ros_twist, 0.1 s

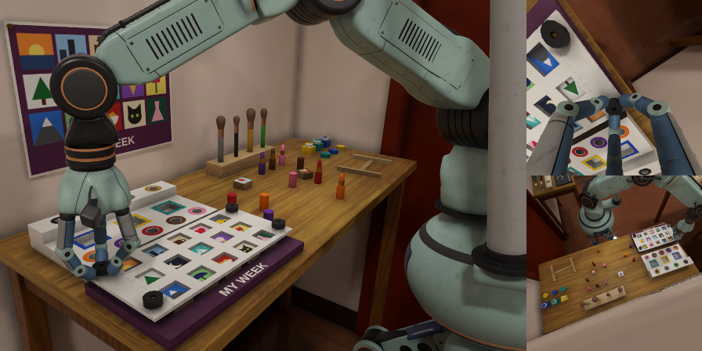R 362 506 55, 1 1 -100, 92 40 1, 20, tips 0 -17 146, 16 7 146, -16 9 147. Base. Camera -95 795 370, 51 -79 -33, -83 -55 4

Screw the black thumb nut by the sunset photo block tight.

twist: {linear: {x: -0.003, y: -0.007, z: -0.001}, angular: {x: 0.06, y: 0.06, z: -2.29}}
gripper: {position: 0.005}
thumb: {thumb_x: 0.000, thumb_y: 0.000, thumb_z: 0.000}
index: {index_x: 0.000, index_y: 0.000, index_z: 0.000}
middle: {middle_x: 0.000, middle_y: 0.000, middle_z: 0.000}
cmd_vel: {linear: {x: 0.000, y: 0.000}, angular: {z: 0.00}}
